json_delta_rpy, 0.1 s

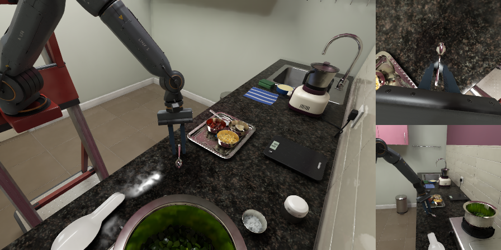R 578 298 18, 30 -16 -94, -77 -63 -14, 28. Camera 933 -148 565, -47 66 -59, 78 62 6

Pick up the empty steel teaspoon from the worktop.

{"arm": {"grip": 0.00}}
